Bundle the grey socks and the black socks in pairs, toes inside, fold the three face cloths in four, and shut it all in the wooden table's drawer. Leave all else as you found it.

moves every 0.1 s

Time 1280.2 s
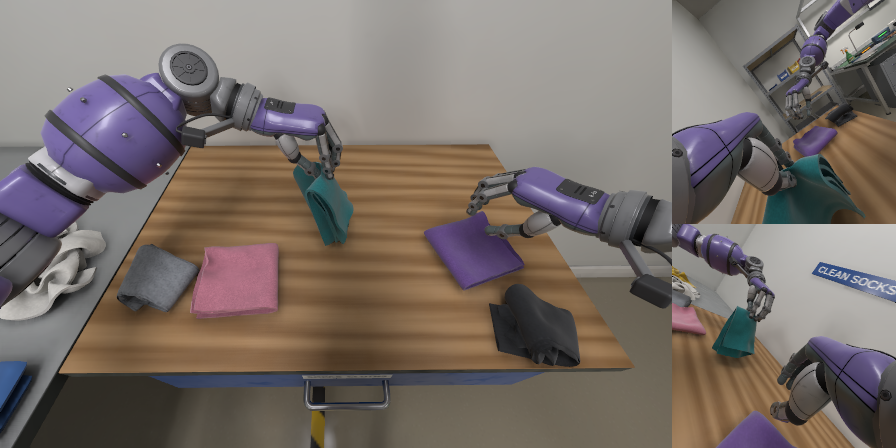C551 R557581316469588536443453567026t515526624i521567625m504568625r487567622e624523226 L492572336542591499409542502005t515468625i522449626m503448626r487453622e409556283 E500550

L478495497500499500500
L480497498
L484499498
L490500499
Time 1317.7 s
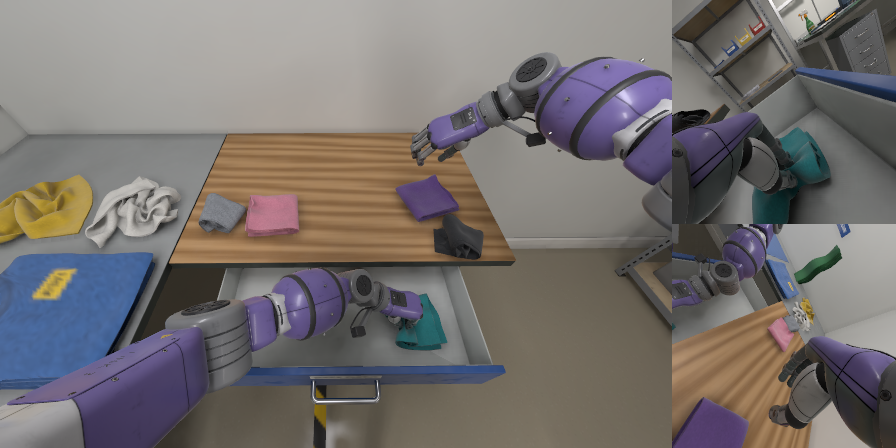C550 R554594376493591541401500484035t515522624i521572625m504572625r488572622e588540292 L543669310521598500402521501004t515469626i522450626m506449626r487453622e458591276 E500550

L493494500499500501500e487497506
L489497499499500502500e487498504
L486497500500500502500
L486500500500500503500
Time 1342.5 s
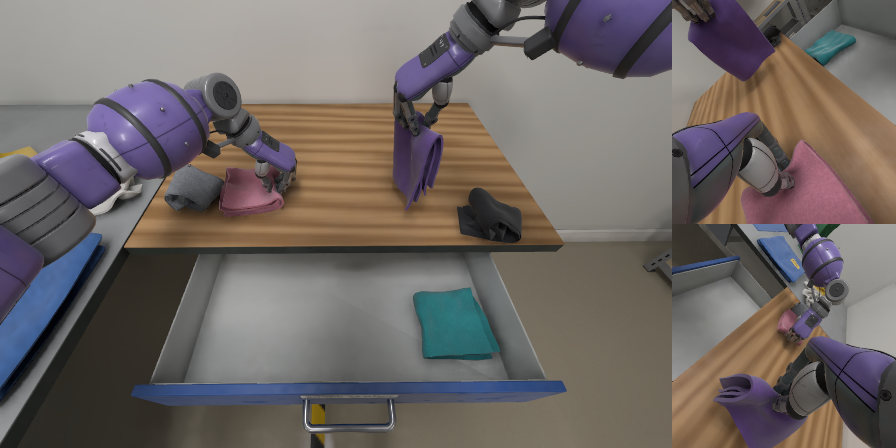C550 R536561359517596523402517501003t514532625i522549625m507551627r487548621e590518289 L467602365482598509402482491005t512468625i516447626m502449626r487452622e421547296 E500550

Lt506467487
hold
Lt505466486i499519492
R500500500 L499502500
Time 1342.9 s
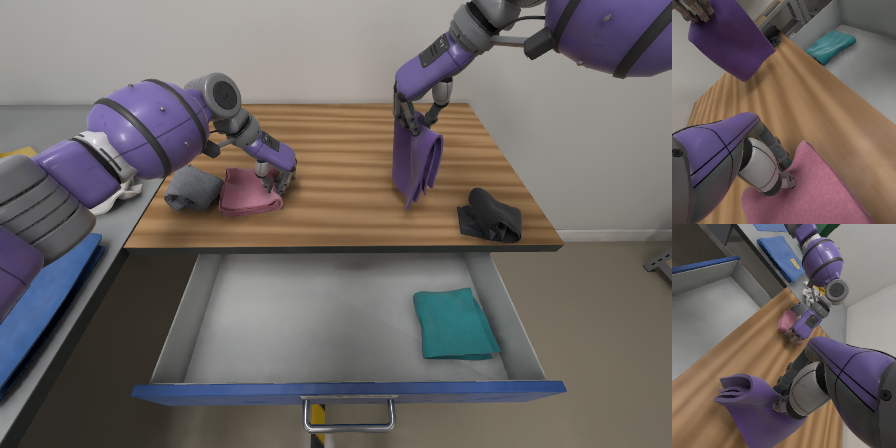C550 R536561359517596523402517501003t514532625i522549625m507551627r487548621e590518289 L467602365482598509402482491005t514469625i521448626m501450626r487452622e421547296 E500550

R500499498 L500498500m503511495
R500498494 L502492500
R500498489 L504484500t504465486
R500499485e511496492 L505477500
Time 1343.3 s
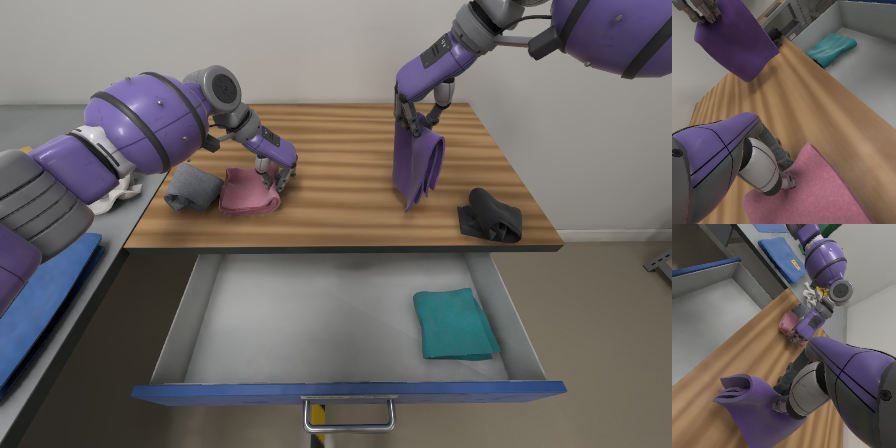C550 R536561356517596523402518501003t514532625i522549625m507551627r487548621e592518287 L468599365482598509402482491004t514469625i522449626m502451626r487453622e421546296 E500550

R500499480e513495490 L507473499i497518492m503511495e500492501
R501499477499500500500e514497488 L508471499e500487503
R501500474 L509471499t504464485i497519491e501484504
R501499473499500500500 L507470499e501484503
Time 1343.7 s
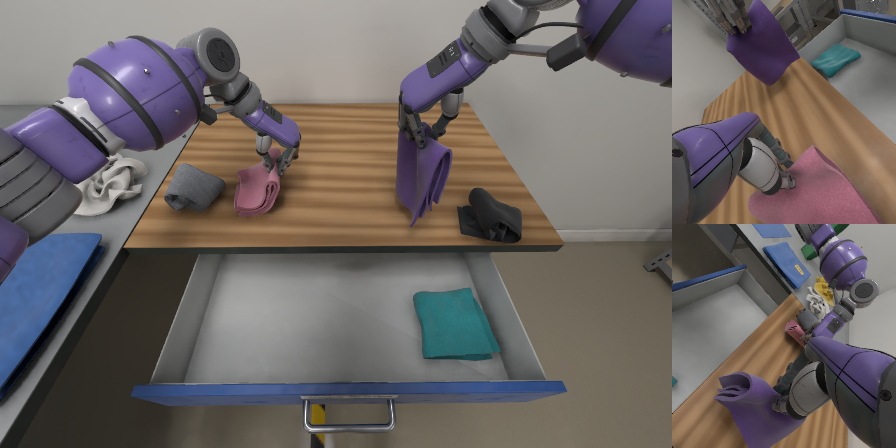C550 R536560346517596523402518501003t514532625i522549625m507551627r487548621e598516282 L471586365482598509402482491004t514469625i522450626m502451626r487453622e421540298 E500550

R501501471498500500500 L506471497500501500500
R502500470497500500500 L504471497500502500500
R502500467 L504469495500502500500
R502501467498500500500 L503471493499502500500
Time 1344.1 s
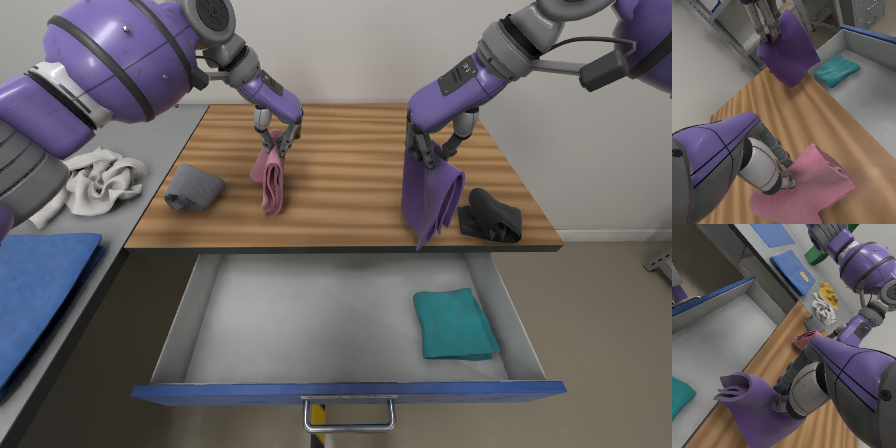C550 R537561333518596521402518501003t514532625i522549625m507551627r487548621e605517275 L473573363482598510402482493004t514469625i521449626m502451627r487453622e421534298 E500550

R501501469497499500500 L502474491500502500500
R501501471497499500500e510498487 L501478490500502500500
R501501476 L499486489
R501502480498500500500 L498492487499501500500
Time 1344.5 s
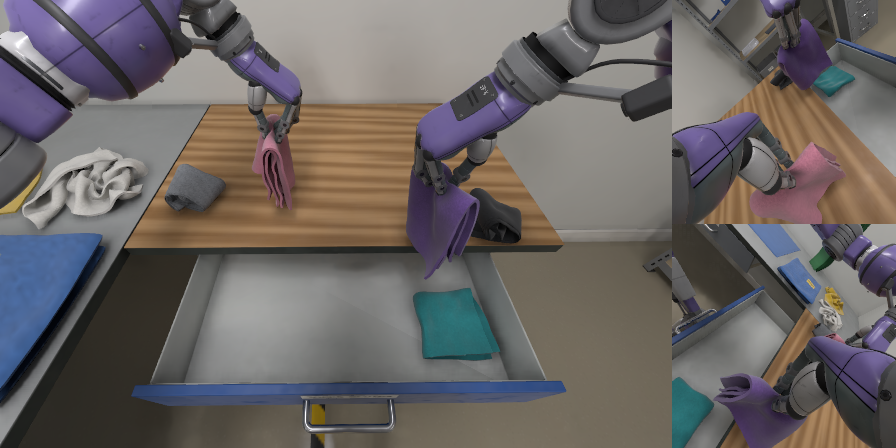C550 R537559322517597519402518498003t514532625i522549625m507551627r487548621e611515273 L473562360482598510402482493004t514469625i521449626m502451627r487453622e420529297 E500550

R501502482 L496496483
R500502484 L493497480500501500500
R500502485 L491498476500502500500e477500487
R500502486 L489498473
